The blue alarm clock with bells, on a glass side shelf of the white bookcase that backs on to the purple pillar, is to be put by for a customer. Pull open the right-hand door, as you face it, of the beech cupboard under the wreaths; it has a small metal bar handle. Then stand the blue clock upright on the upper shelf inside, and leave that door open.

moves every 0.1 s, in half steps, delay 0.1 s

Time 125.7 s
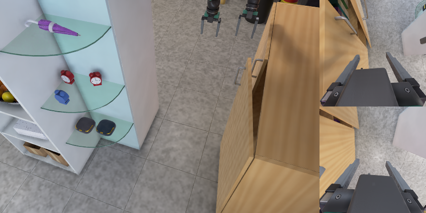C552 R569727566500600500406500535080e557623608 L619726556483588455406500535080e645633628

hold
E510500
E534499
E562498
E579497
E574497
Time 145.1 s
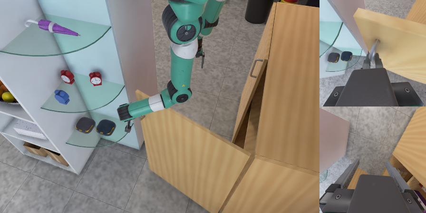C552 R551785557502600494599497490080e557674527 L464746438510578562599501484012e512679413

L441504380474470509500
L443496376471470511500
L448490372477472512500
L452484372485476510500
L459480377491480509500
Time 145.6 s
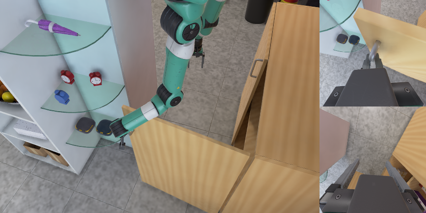C552 R551785558502600494599497490080e557674527 L450746412494583556600501508012e501678405

L466476387497484507500
L473480408504488502500
L477488428506492501500
L484494450507494500500
hold
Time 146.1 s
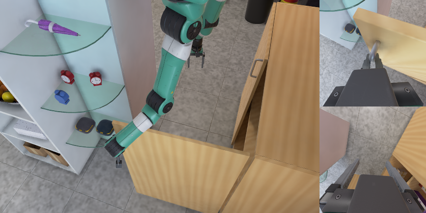C552 R551785557502600494599497490080e557674527 L444746393488582556598501520012e493673394

hold
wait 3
L497500500500500500500
hold
hold
hold
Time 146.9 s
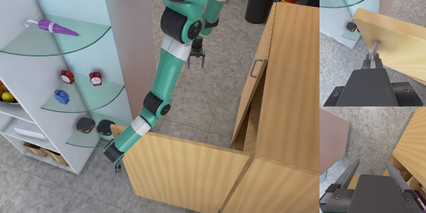C552 R551785557502600494599497490080e557674527 L444746391487582556598501521012e492673393

L498500501
hold
hold
hold
L498500501500500500532
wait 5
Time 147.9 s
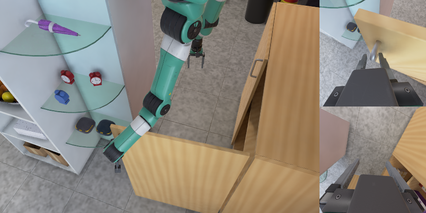C552 R551785557502600494599497490080e557674527 L443746391487582556598501521042e492673393

L500496497
L499484486503498500500
L501470470504494502500
L503452446504486502500
L509438427501480502500
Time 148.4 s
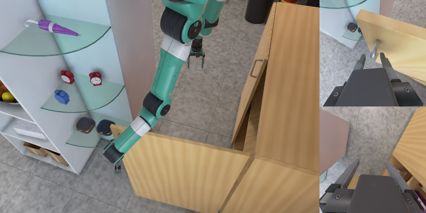C552 R551785557502600494599497490080e557674527 L443743388486581557597501523044e492672391

L507426414496470505500
L504420409491464509500
L500418414488460514500
L498418418486458515500
L497418421484458516500
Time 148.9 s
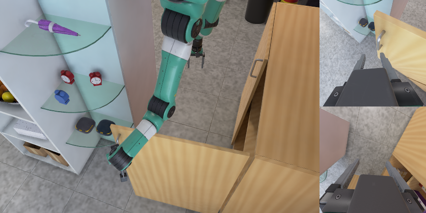C552 R551785557502600494599497490080e557674527 L444727370468582547589509545044e498673389

L497418424484458516500
L498416425482458516500
L499416430483458517500
L501416430483458517500
L501416430484460516500
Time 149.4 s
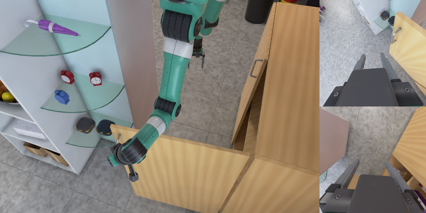C552 R551785557502600494599497490080e557674527 L444711355449582526572523566044e502674390

L502418434484462516500
L502426442486466515500
L503442456489472513500
L502458469491480509500
L502476482
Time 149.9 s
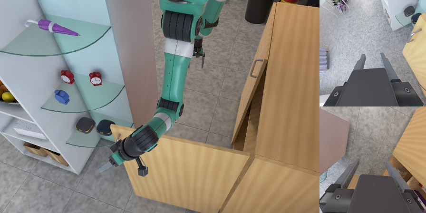C552 R551785557502600494599497490080e557674527 L445694341436577501547539579044e504674389

hold
hold
hold
hold
B502498496
B508492484
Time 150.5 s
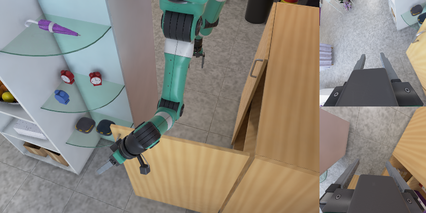C552 R551785557502600494599497489080e557674527 L445692340435576497544541580044e504674389

B517484468
B524477453
B530471441
B533466433
B536464429
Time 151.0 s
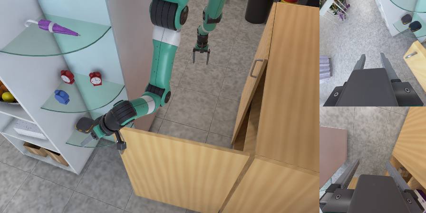C552 R563785569501600494597497474080e563674536 L424692370435576507556541572044e492674406

B536464428
B534466432
B529470440
L501500498 B524476451
B517483465
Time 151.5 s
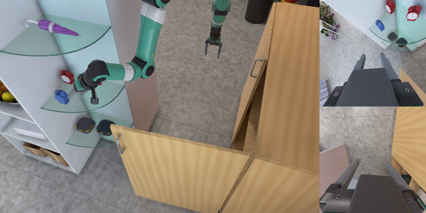C552 R584785585500600494587497452080e577674553 L402692426439576523572540557044e476674445

B509491481
hold
hold
hold
hold
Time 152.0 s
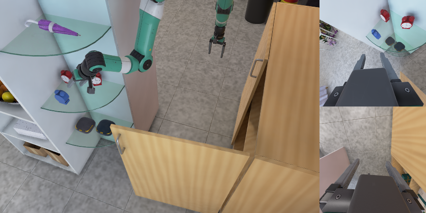C552 R589785586499600494585497447080e581674557 L399692437440576526574541553044e474674455

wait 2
R500504500e500504500 L500504500
R500516500e500516500 L500516500e500516500
R500532500e500532500 L500532500e500532500
R500550500e504538518 L500550500e502546501
R500564500e514526553 L500564500e504554505
